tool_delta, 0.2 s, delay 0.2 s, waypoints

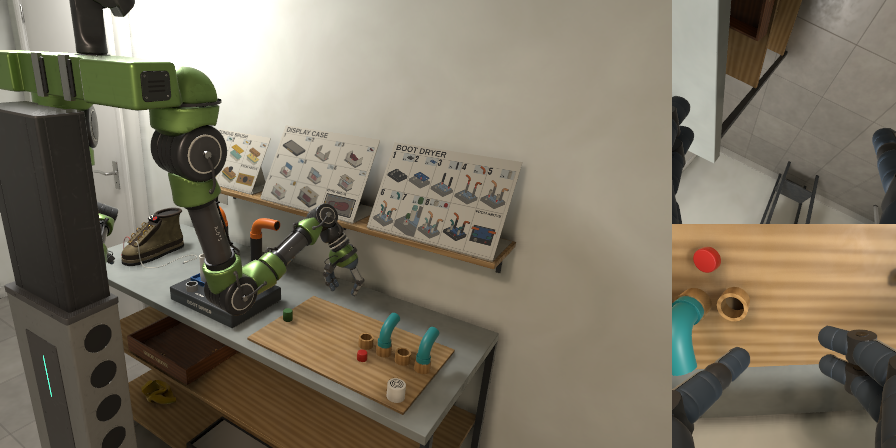R 49 698 1322, 5 99 16, -86 -3 50, 49, tips 0 -34 145, 12 33 146, -12 33 146. L -809 773 1515, -21 90 38, -35 29 -89, 126, tips 0 75 145, 12 -74 147, -12 -74 147. Base. Camera 1700, 1 35 94, 100 -4 0

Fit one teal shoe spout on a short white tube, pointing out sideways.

R482387522501499502501t500499500i500500500m500500500 L500500500501500501500 B500500500
